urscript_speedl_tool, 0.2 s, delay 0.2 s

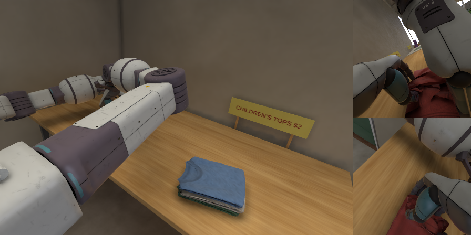R -283 476 861, 36 89 -26, -69 45 57, 40, tips 21 28 153, 30 89 154, 6 88 154. L -193 475 952, 37 89 -27, -83 45 33, 41, tips 21 -27 153, 30 -89 155, 6 -89 154. Base. Camera 1321, 4 44 90, 100 -9 0

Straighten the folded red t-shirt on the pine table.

speedl(in_tool([0.002, -0.008, -0.003, 0.00, 0.00, 0.00]), a=5) # right
rq_move(169) # right
set_thumb([0.000, 0.000, 0.000]) # right
set_index([0.000, 0.000, 0.000]) # right
set_middle([0.000, 0.000, 0.000]) # right
speedl(in_tool([0.001, -0.015, 0.002, 0.00, 0.00, 0.00]), a=5) # left
rq_move(168) # left
set_thumb([0.000, 0.000, 0.000]) # left
set_index([0.000, 0.000, 0.000]) # left
set_middle([0.000, 0.000, 0.000]) # left
set_base([0.000, 0.000, 0.00])
